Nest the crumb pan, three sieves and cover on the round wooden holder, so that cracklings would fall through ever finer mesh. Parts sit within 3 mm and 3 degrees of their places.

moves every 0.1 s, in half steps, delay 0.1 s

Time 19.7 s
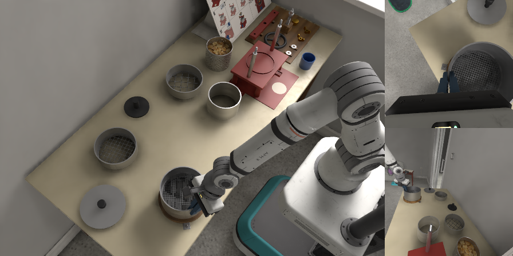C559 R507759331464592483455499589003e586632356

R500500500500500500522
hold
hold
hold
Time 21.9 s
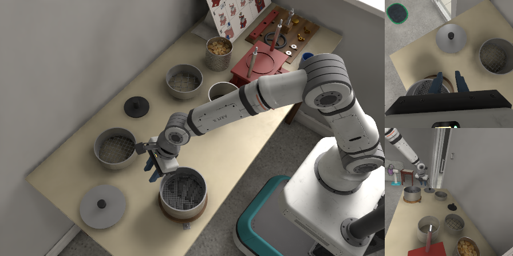C559 R471744356461590481456500590030e573640368

R413524562500506503500
R416528559500506503500
R427538550498506504500
R442542543498506504500
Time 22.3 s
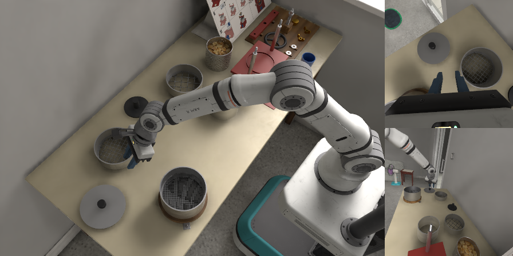C559 R453749369459589482460500592030e560652374

R462540526500506503500
R480532514501508502500
R493516504
hold
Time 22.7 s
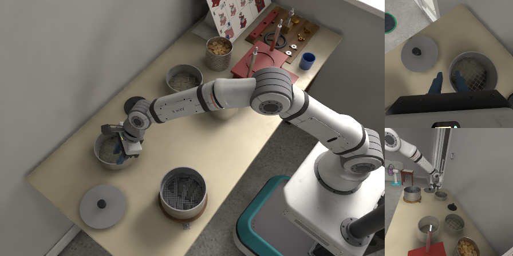C559 R444757376457589483464500593030e552662377

hold
hold
R500512497500502500500
R499526496
R498542494500506500500
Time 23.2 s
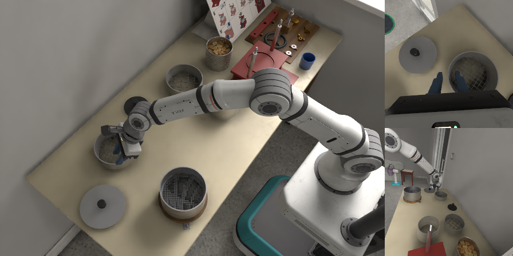C559 R444759376456588484465500594030e552662377

R496550495498508501500
R497544497498508501500
R497536500500504500470
R497524500500504500500
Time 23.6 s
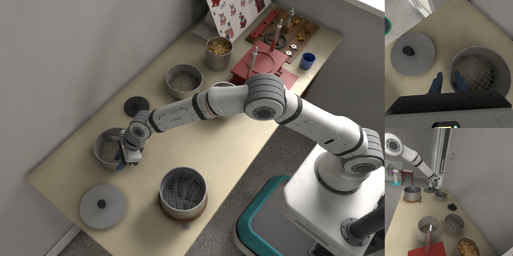C559 R443768375455588486470500595030e549667376

R499520498
R500510500
hold
hold
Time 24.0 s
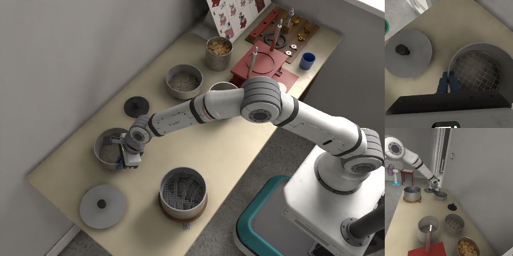C559 R443772375455588486471500596005e547669376

R500500500
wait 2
R503486500500498500500
R504468499500496500500
R509442498500494500500
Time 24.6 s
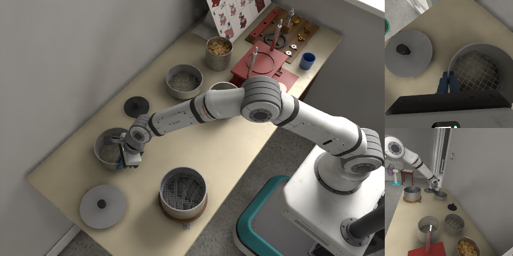C559 R443771375455588486470500596004e548669376

R518424493501490502500
R530408486501490502500
R545406476502490499500
R557416463502492499500
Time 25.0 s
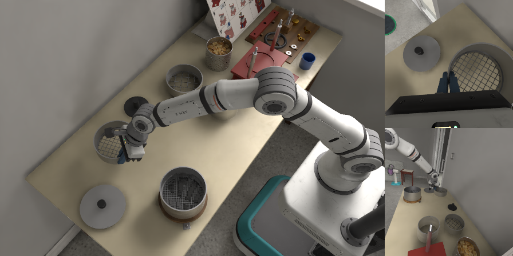C559 R448755373456588483465500594004e554659376

R568430454500494500500
R577446446500496500500
R584458441
R585474437502498499500
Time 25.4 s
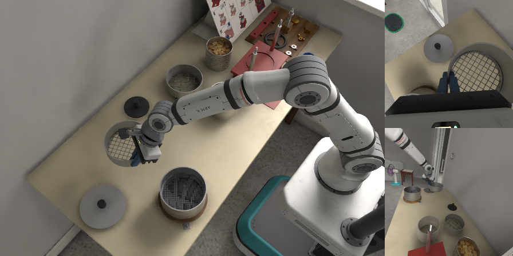C559 R462741363457588481461500592004e567645372

R587484436
R590492436500496500500
R591494435500496500500
R591498437500496500500
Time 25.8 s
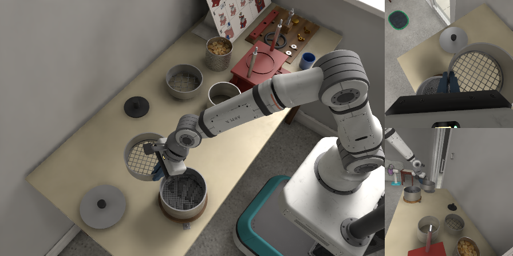C559 R481738349457588481460500591004e581634366

R589500439500494500500
R586504441500494500500
R580506443502494499500
R562512456
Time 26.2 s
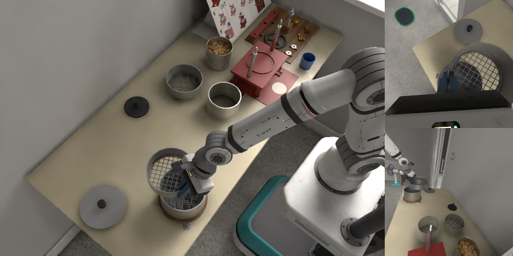C559 R499739337457588479457500590004e594628362

R543514470
R521514485500500500500
R508512494500502500500
R500512500
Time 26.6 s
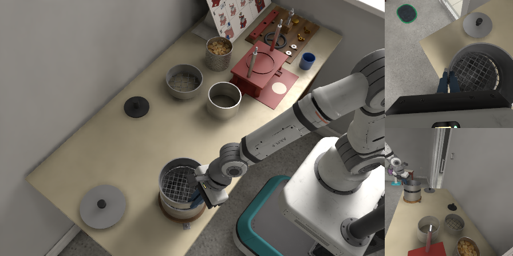C559 R507742331458588479456500590004e598626359

R498510501500502500500
R500504500501502502500
hold
hold
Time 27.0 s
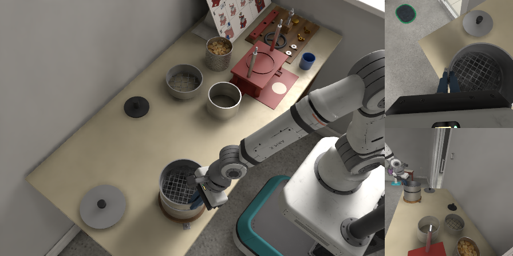C559 R506743331458588480457500590004e597627359

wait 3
R498500501
R498504501
R498506501
R500506503
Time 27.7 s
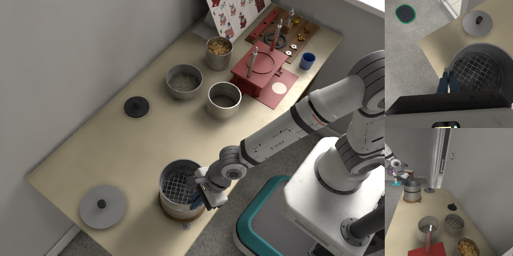C559 R506744331458588480457500590004e597627359

R500506503501502502500
R498508501
R497510500500502500500
R497510500500502500500
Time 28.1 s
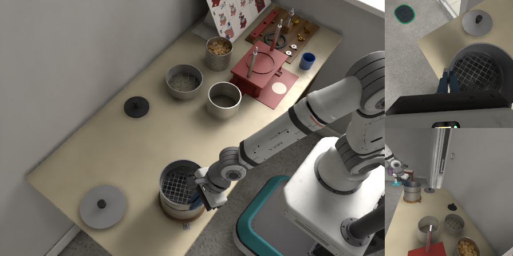C559 R506745331457588481458499591004e596628359

R498508501500504500500
R500506500
R500504500
R501502502
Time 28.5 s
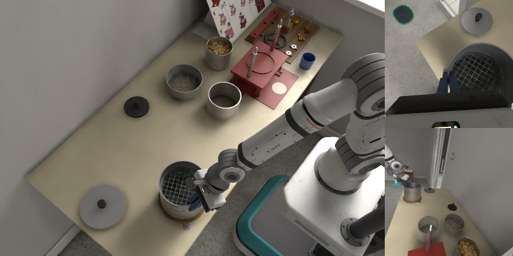C559 R505747331457588481460500592004e594628358

hold
hold
R500500500
R500500500500500500521
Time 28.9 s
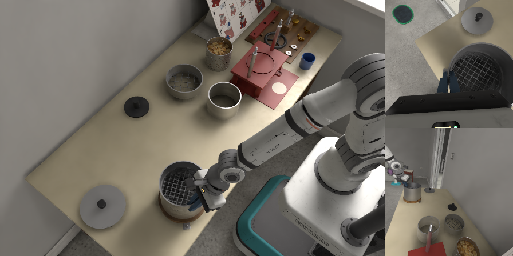C559 R506748331457588481460500592004e594628358

hold
hold
hold
hold
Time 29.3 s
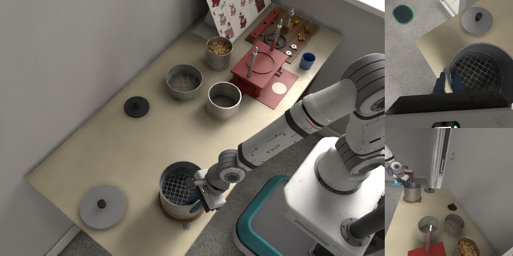C559 R506748331457588481460500592021e594628358

hold
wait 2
R500484500500496500500
R500466500500492500500
R501440510500490500500
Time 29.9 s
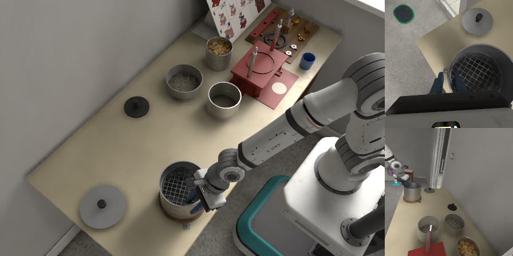C559 R505746331457588480458500591025e594628358

R499428527500490500500
R494436562500498500500
R488456596500510500500
R487480612500520500500
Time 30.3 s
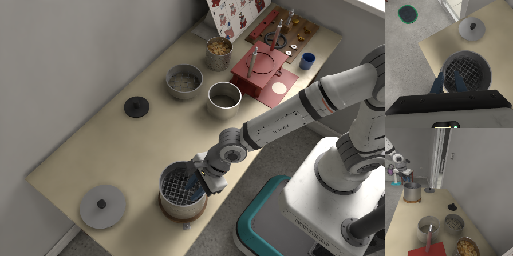C559 R505733340458588479455500589025e602625362

R486496618500526500500
R488508620502528499500
R488516620502530499503
R486520618500530500500
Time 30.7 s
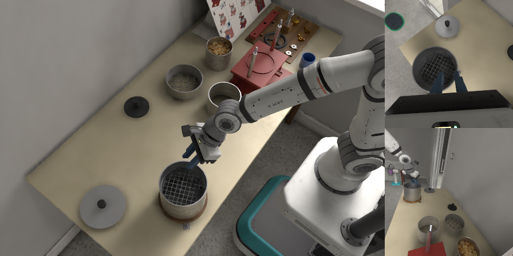C559 R502732364455588487472500596025e604624368

R486524618500530500504
R486526618503530500500
R488528617503528500500
R488528617500528500500
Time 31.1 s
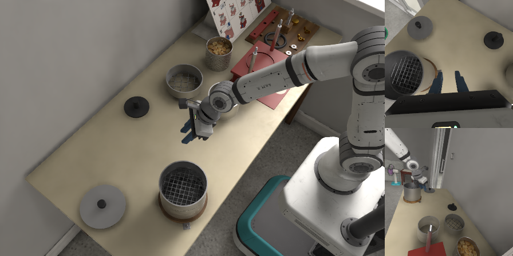C559 R499737389453588496492500600029e599626375

R488530617500526500500
R488530617502524499500
R489530615503524500503
R489532615501522502500
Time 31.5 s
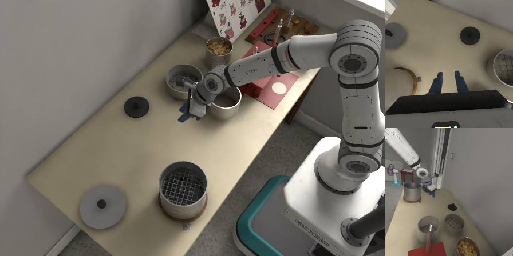C559 R497743413454589504510500599029e592630383

R488534614501520502500
R488534614500518500500
R488534611502518499500
R489536603502516499500
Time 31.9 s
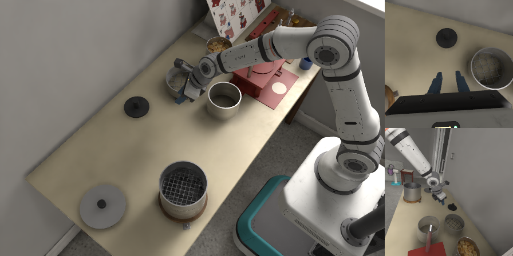C559 R495750437454588511524501597032e585636394

R490536589501512502500
R494532565501510502500
R498526541501508502500
R498514517
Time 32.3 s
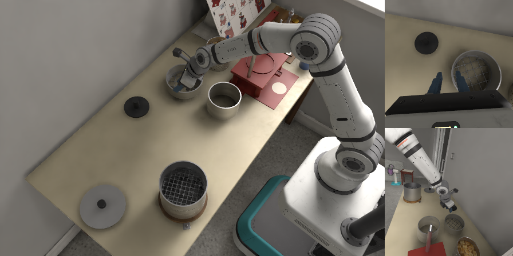C559 R493757453456588515532500595032e579644404

R499504506
hold
hold
R497512500500502500500
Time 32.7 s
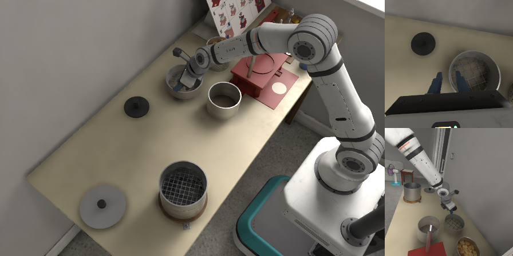C559 R493758455455588516533500594032e578646406

R496524501500504500500
R494540502499506498500
R494546502500506500500
R494544502500506500500
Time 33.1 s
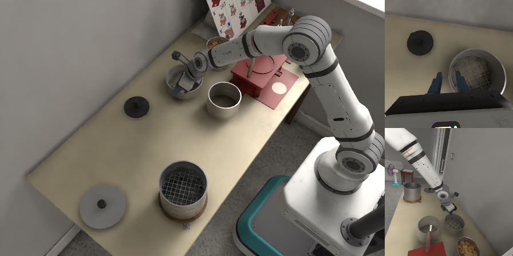C559 R492764455456588517536500593032e576648407

R496534501500506500467
R497524500
R499518498500504500500
R500510500
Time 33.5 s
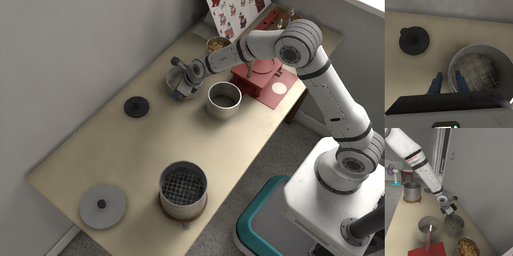C559 R491771455457588518539500592032e572652409

hold
hold
hold
hold
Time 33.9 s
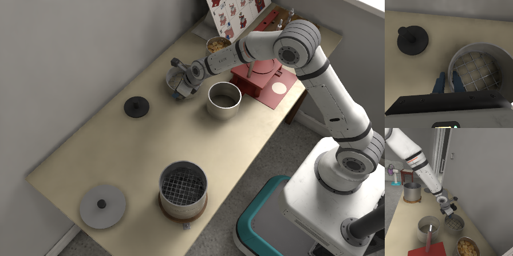C559 R491772455457588518540500592013e571653409

hold
hold
R502486496500498500500
R501470489500494500500
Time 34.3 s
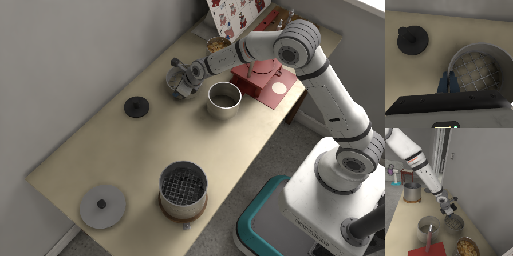C559 R491772455457588518540500592004e571653409

R500450466501490502500
R501438442503486500500
R500434419502482499500
R499438408502480499500
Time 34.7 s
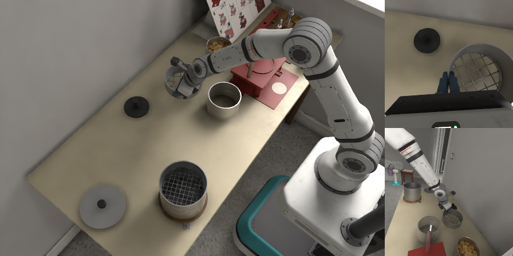C559 R491761447455588515533500595004e575647404

R499444402500480500500
R500446396500478500500
R503450394500478500500
R504452392500478500500
